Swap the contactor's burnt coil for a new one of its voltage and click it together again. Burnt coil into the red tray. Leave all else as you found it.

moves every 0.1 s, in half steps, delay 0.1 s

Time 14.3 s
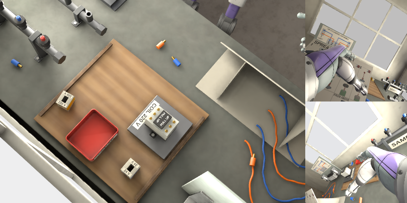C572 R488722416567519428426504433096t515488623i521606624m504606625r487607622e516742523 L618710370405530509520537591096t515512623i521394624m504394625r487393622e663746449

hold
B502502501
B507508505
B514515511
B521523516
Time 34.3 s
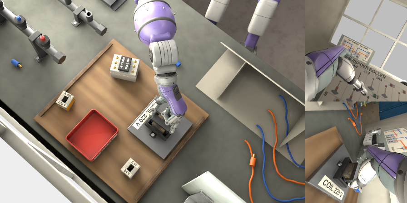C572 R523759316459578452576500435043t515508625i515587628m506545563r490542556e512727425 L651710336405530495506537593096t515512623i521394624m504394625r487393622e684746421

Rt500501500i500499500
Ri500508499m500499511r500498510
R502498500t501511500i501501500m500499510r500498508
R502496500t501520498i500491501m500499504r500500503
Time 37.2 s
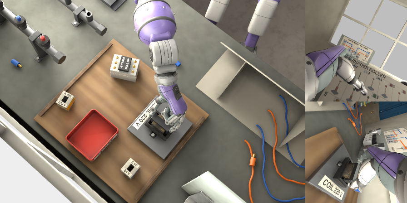C572 R523758316459578452576500435040t515508624i514583625m506544565r490541557e512727425 L651710336405530495506537593096t515512623i521394624m504394625r487393622e684746421

hold
hold
R502498500
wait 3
R500492500t500530496i504469494r500501500
R500486500
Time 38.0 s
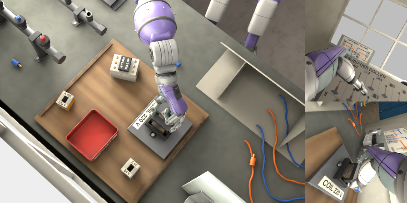C572 R523758316459578452576500435041t516508624i514583625m506545563r490542556e512727425 L651710336405530495506537593096t515512623i521394624m504394625r487393622e684746421

R500476500
R498472502
R485466508500504500500
R468468517500510500500
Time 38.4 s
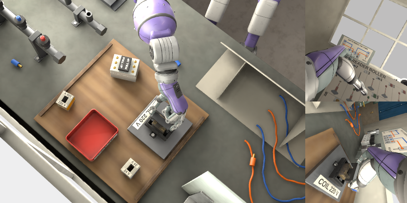C572 R523754316459578452576500435041t515507624i516582625m506545563r490543556e511726424 L651710335405530495506537593096t515512623i521394624m504394625r487393622e684746421

R442478530500518500500
R421492542500526500500
R408498546500530500500e481502546
R408502546500530500500
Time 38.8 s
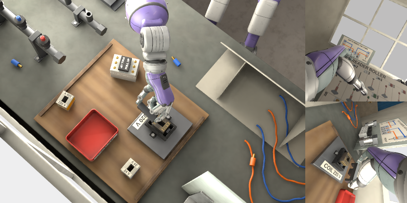C572 R510750323453578459566500425041t515507625i516582625m506545563r490543556e507724430 L651710335405530495506537593096t515512623i521394624m504394625r487393622e684746421

R413520543500528500500t502531495i502470494
R426538536500524502500
R455558521502514500500
R481570510
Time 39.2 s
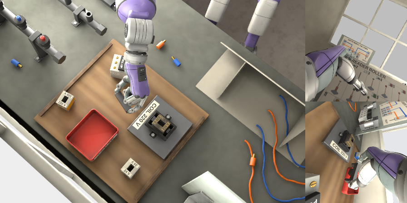C572 R493755331446578468551500414041t515508624i515582625m506545563r490543556e504725439 L651710336405530495506537593096t515512623i521394624m504394625r487393622e684746421

R498562502500502500500
R502544500
R502526500
R502522502
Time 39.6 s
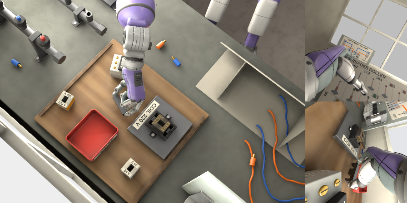C572 R492767332446578469549500413041t515508624i515582625m506545563r490543556e507728440 L651710335405530495506537593096t515512623i521394624m504394625r487393622e684746421

R502510500
hold
R500500500
hold
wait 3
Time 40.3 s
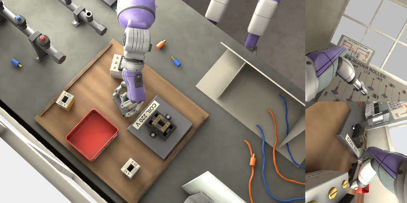C572 R492769332446578469550500413041t515507624i515583625m506545563r490543556e508729440 L651710336405530495506537593096t515512623i521394624m504394625r487393622e684746421

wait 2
Rt501516499i502484498
Rt500501500i500499500
Rt500499500i500501500
R500498500t500499500i500501500
R502482502t500498500i500502500
R508462503t500498500i500502500
R522444498500496500500t500493500i500509500m500499504r500499504
R541438492500490500500t500503500i500499500m500499511r500497510
